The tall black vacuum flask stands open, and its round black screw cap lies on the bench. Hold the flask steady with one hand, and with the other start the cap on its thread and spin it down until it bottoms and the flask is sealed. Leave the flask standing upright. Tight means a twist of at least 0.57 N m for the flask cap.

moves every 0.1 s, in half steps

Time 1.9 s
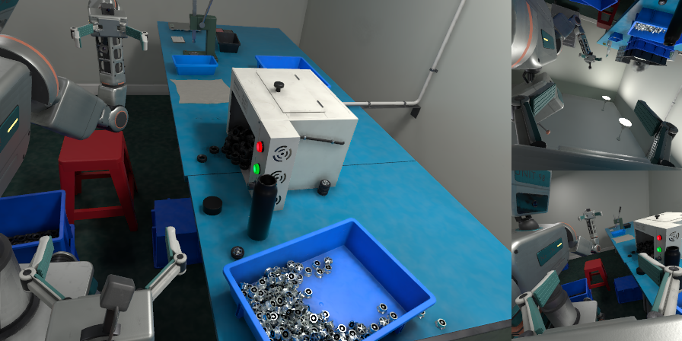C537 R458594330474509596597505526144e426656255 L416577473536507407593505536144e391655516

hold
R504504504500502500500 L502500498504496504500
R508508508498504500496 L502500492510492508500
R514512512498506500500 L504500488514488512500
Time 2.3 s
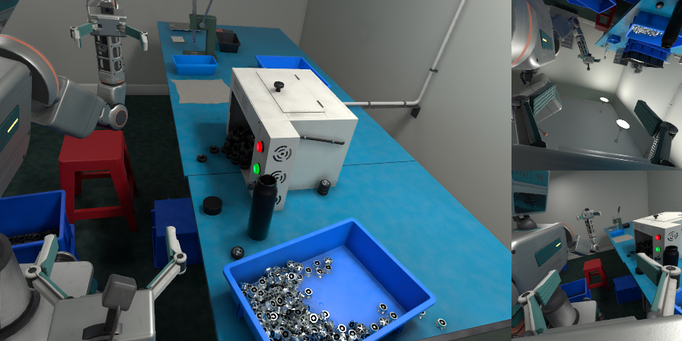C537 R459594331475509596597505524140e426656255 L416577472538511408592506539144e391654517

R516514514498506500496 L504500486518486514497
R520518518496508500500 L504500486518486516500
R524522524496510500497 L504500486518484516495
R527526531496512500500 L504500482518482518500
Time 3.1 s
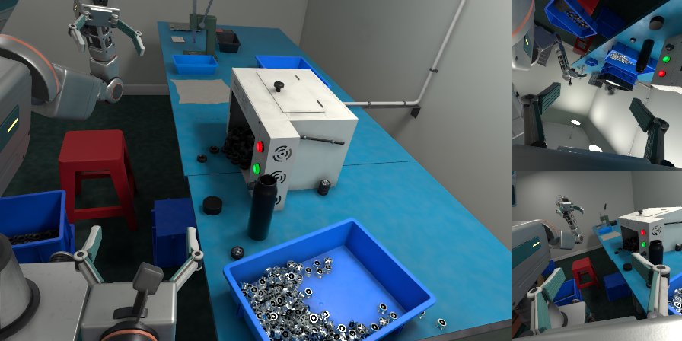C537 R467603340486513598599505513126e425658257 L419578465549540423579517559130e385636531

R533534541494514500496 L519508462517470536496e487404544
R533534543496514500500 L523512460515470536500
R533534543496514500497 L525514460513470536495
R533534545496514500500e504516524 L527518461511470536500
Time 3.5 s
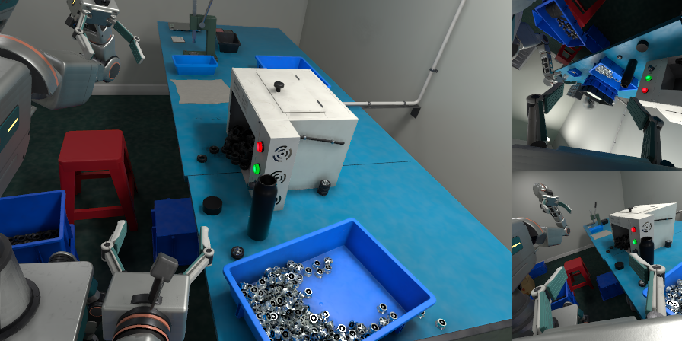C537 R472608347494516599600506506119e425660259 L422580458551558436563526573121e382619538

R533534543496512498497e504516524 L529520463507468536496
R533534545496512498500e505516526 L533524463507466536500
R533532545496512500497 L537528465505464534495
R533534545496512500500 L539532465505464534500
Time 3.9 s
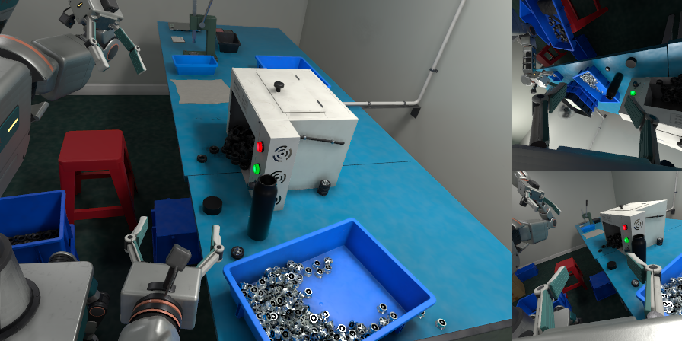C537 R478614355500518598600505499113e426663263 L428584453549571449540534585112e382602541

R533532545496514500497 L543536465503464532495
R533532545496514500500 L545540467503464532500
R533532545496512500497 L547544471503462532495
R533532545496512500500 L549548473503462532500
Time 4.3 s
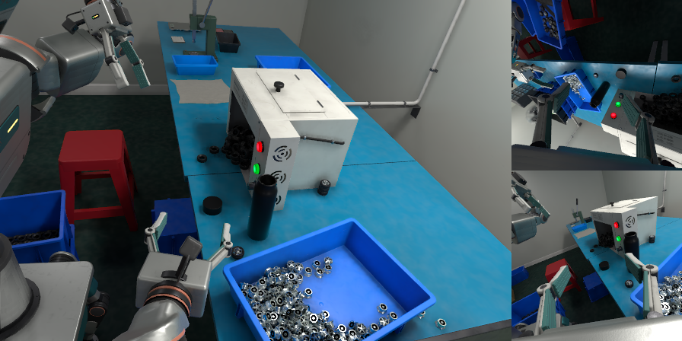C537 R483619362507520598600505492107e427665267 L435591447544581460515537592102e396595536

R533532545496512500496 L550550475503460530495
R531532545496514500500 L552554475501460528500
R531532547496514498500 L554558477501460528494
R531532547496514498500e503516536 L556562481501458528500
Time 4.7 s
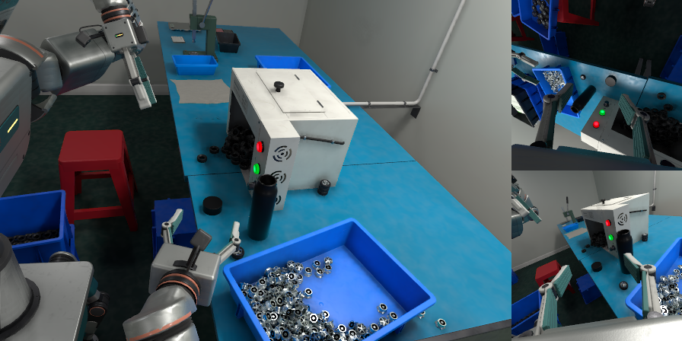C537 R488624370514522596599505485103e428667271 L444600443537588470487537592091e407592530

R533532547496514498495 L558566483501458526495
R533530545496514500500 L558568485501456526500
R533530545496514500500 L558570487502456524497
R533530547496514500500 L560572489502456524500
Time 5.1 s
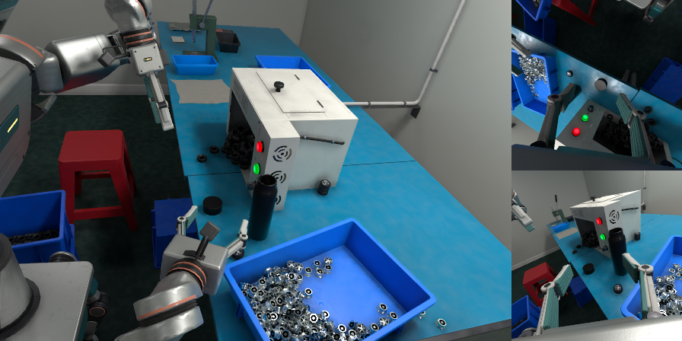C537 R494629378521524595597504477098e429669277 L454611441529593479459532586083e416594525

R533532547496514500500 L562574489504456522500
R533530547498514500500 L562578491504456522500e543530463
R533530545498514500500 L560578493504456520500
R533530545496516498500 L560582495502456520500
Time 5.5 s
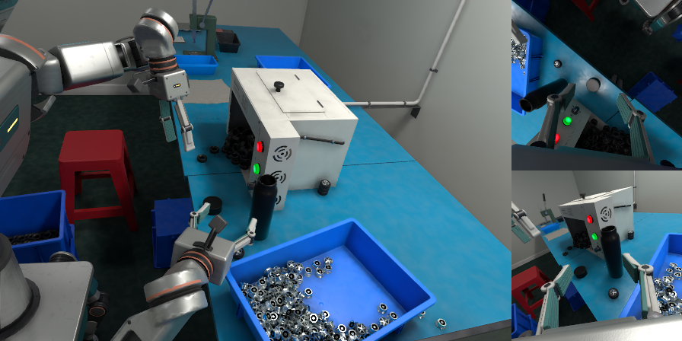C537 R499635385528526592595503470098e429671283 L464624440520597487436523573083e423598519

R533528545496516498500 L560582497504454518500
R531528543496516498500 L560584497504454518500
R531526541496516500500 L560584499506454518500e529520469
R531524539496516500500 L558586499504454518500e527522469
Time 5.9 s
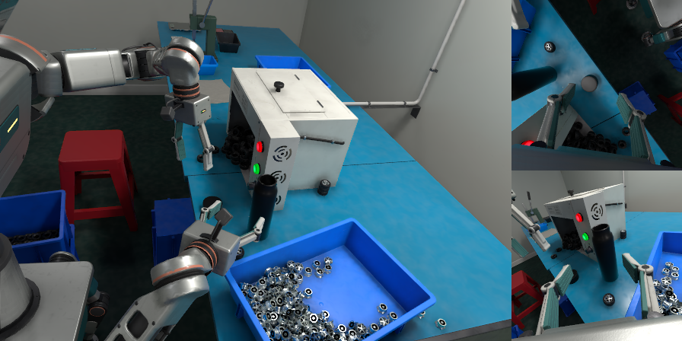C537 R504639392536527589593502462098e430672290 L473636439513599492419515556083e428603513

R529522537496516498500 L558586501506454516500
R525518531498516498500e495512544 L554580501506456514500
R520516524498514500500e493510536 L548574503506458512500e521516468
R516512518498510500500e495508530 L540564503506464510500e517512474
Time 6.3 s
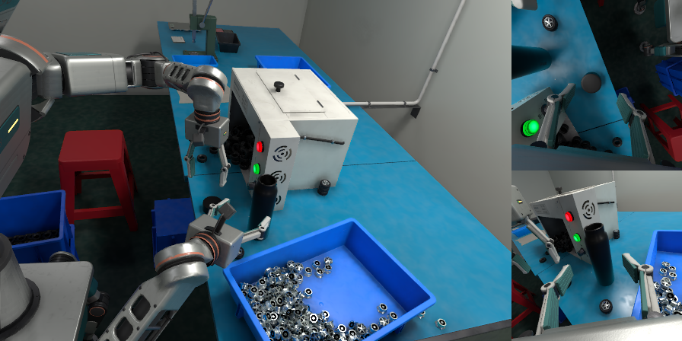C537 R509642398544529585589501454098e430674296 L483651440503600498405504531083e433607507

R514508514498508500500 L532554503504470508500
R510506510498506500500 L522540502502478506500
hold
hold
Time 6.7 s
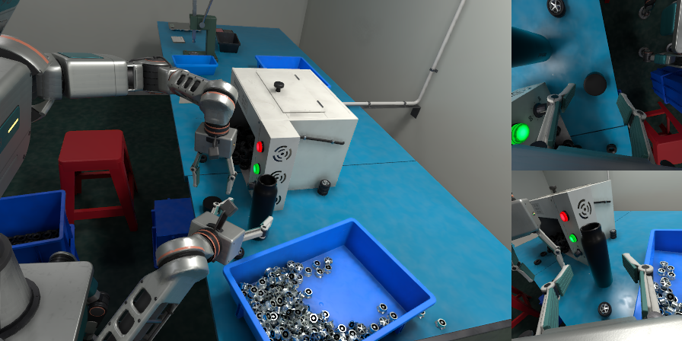C537 R510643399547530583587500451098e430674299 L486657440500600500402500519083e434609504

R500500502
hold
hold
hold
R500500502 L500502500
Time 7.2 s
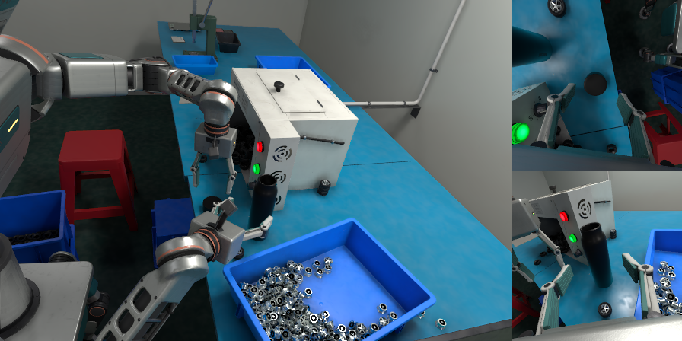C537 R510643399547530583587500451098e430674299 L486657440500600500402500519083e434609504

R508506512 L502514502
R517512528 L502530502
R529518551500500498500 L504546504502500500500
R537522565 L504554504
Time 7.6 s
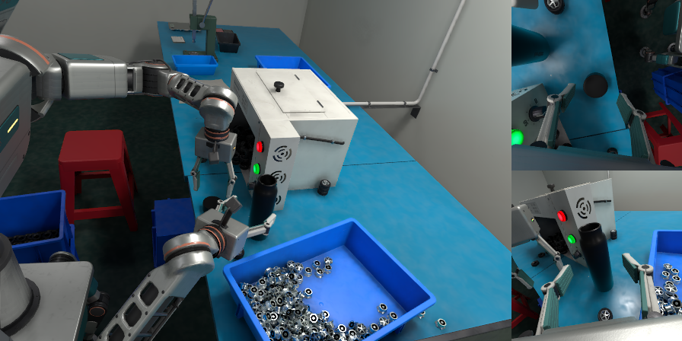C537 R513645405547530583587500451098e431674303 L487662441500600500402500519083e434611504

R539524569 L504556504
R539522565 L502554504
R535520559 L502550502
R531520553500502500500 L502544502
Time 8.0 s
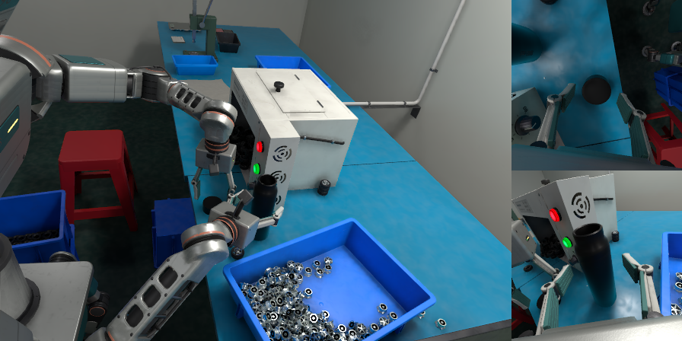C537 R519649415547529583587500451098e434672312 L487671441500600501402500519083e433616504

R527518547 L500538500
R523514538 L500532500
R516508524 L500522500
R508504512
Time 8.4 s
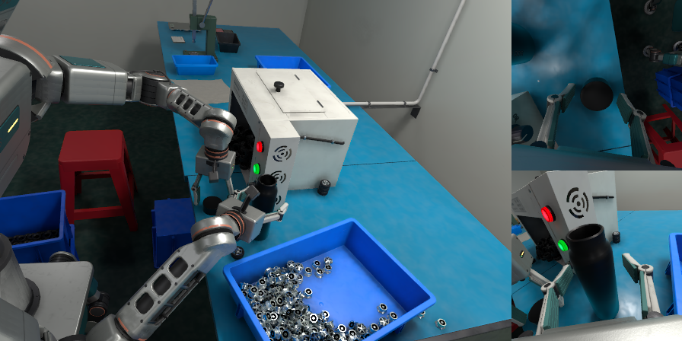C537 R523651421547529583587500451098e435671317 L487676441500600501402500520083e432619504

hold
R498500502500500500460 L498500500500500500460
R498500500500500500460 L498500500500500500460
R500500500500500500460 L500500500500500500460
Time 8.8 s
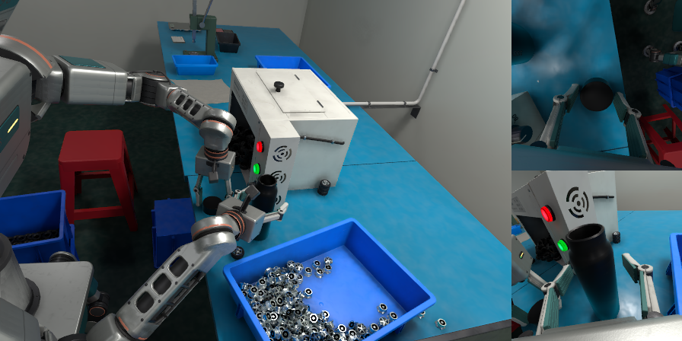C537 R523651422547529583587500450091e435671318 L487676441500600501402500520059e432620504

L500500500500500500460
R500500500500500500460 L500500500500500500490
R500500500500500500460 L500500500500500500490
R500500500500500500490 L500500500500500500490
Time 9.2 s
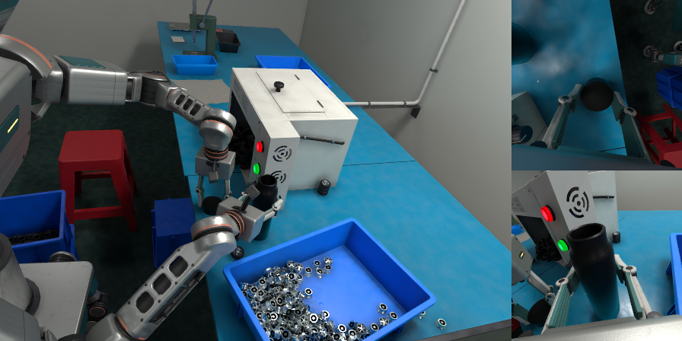C537 R523651422547529583587500450061e435671318 L487676441500600501402500520057e432620504

R500500500500500500490
R500500500500500500490
hold
hold
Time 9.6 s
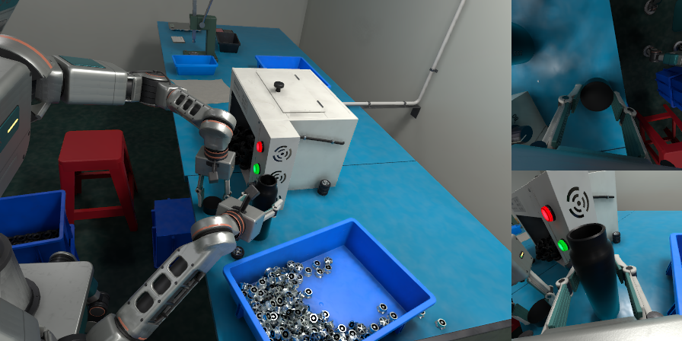C537 R523651422547529583587499450061e435671318 L487676441500600501402500520057e432620504

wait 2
L500482500500498502500
L502458498498494502500
L508422494498486500500
L514394488500476500500
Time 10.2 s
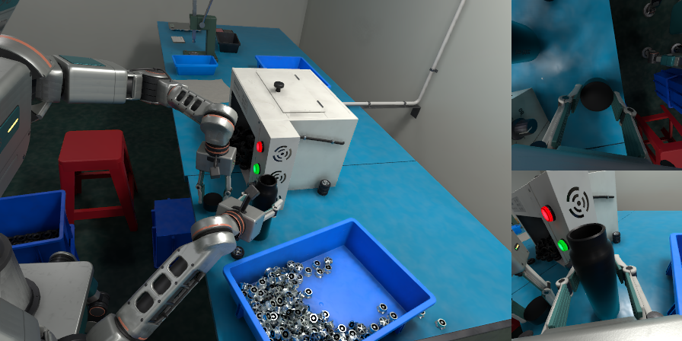C537 R523651422547529583587499450061e435671318 L488671441500600500401500517057e433617504

L518374484500470500500e528414483
L522364482500466502500
L522360482500462500500
L524360482500458500500e523400466
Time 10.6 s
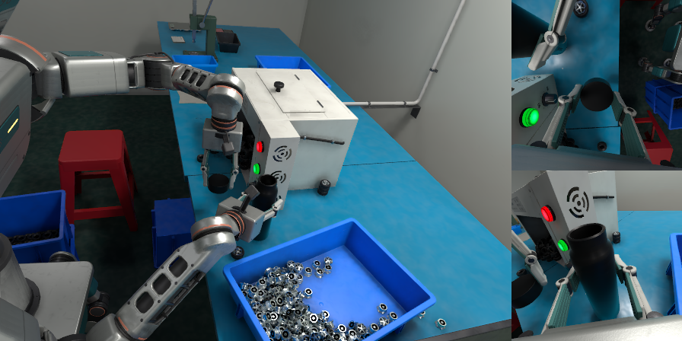C537 R523651422548529583587499450061e435671318 L491649439500600500400500498057e438603501

L526362481500456500500e519396462
L528368479500454500500
L539386471500452500500
L553408465500452500500e523420428
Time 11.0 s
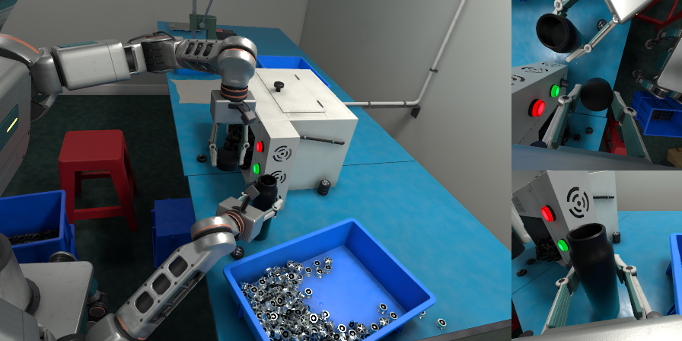C537 R523651422548529583587499450061e435671318 L496627435500600500404499472057e441587494

L575440453502450500500e530438407
L591466444502450498500e534458387
L601494438500452498500e536482373
L601512440500454498500
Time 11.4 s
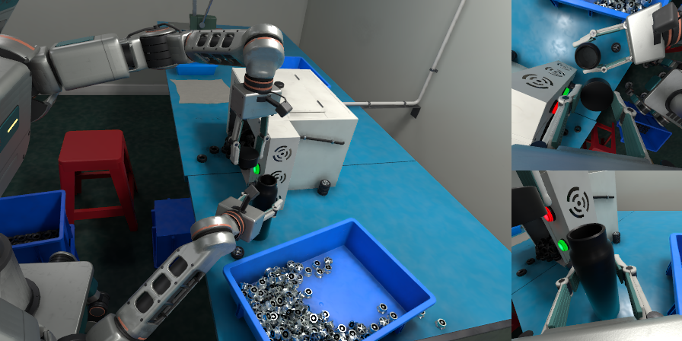C537 R523651422548529583587499450061e435671318 L509620427498600500415499447057e446578476

L585522450500464496500
L563524463502472496500
L536518479
hold
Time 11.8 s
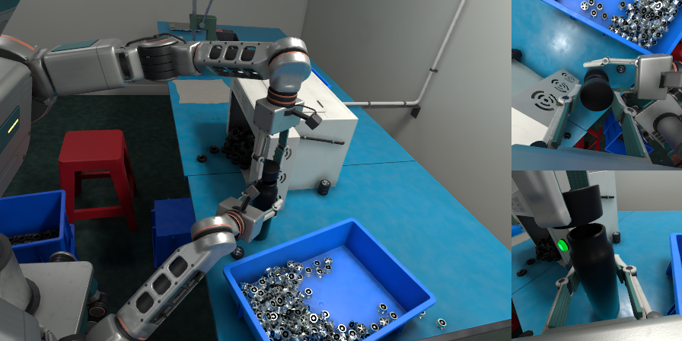C537 R523651422548529583587499450061e435671318 L521623420499600500427499432057e450578458

L506506498
hold
hold
hold
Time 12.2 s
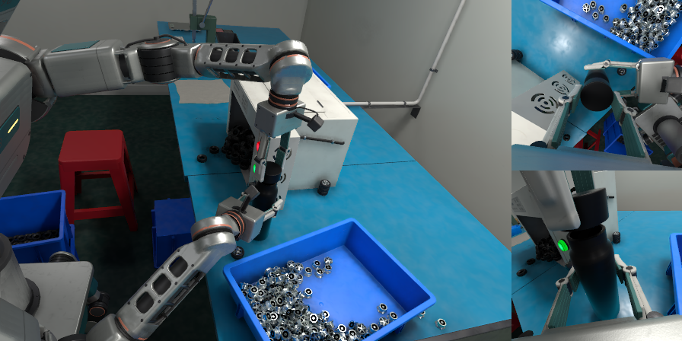C537 R523651422547529583587500451061e435671318 L522623419500600500427500432057e450579458

L500504500
L500506502
L500510502498500500500
L500512502
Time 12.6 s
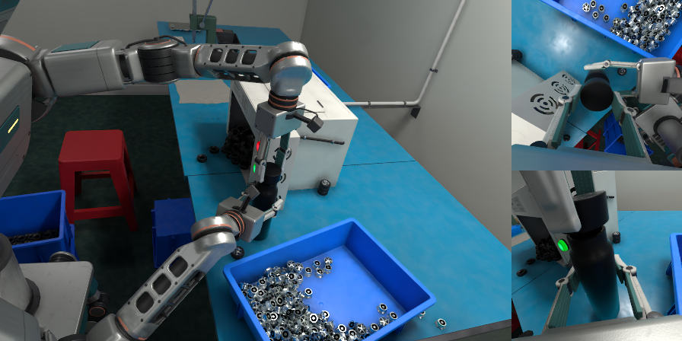C537 R523651422547529583587499451061e435671318 L522624420500600500427500432057e450579458

L500514500
L500512500
L500512500
L500512500
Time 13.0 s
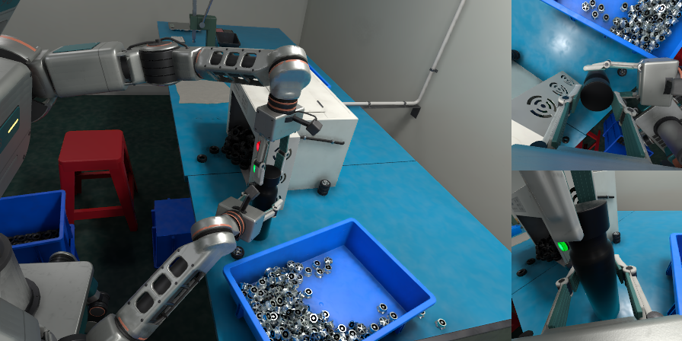C537 R523651422547529583587499451061e435671318 L522626420500600499427499432057e450581460

L500514500
L500514500
L500512500
L500512500
